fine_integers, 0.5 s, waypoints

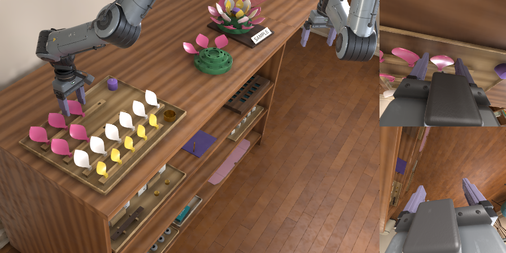R 273 -296 176, 0 0 -100, 0 -100 0, 94. L 120 608 42, -6 -7 -100, 76 -65 0, 67. Base. Camera -1085 437 1071, 71 -14 -69, -14 -99 6
27331,-29643,17582,31413,-1,1,9400,11958,60808,4151,28113,13023,-1260,6723,0,0,0

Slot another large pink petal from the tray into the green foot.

27330,-29637,17583,31416,0,1,9400,11953,60790,3498,28106,13008,-1292,6723,-8,-5,1
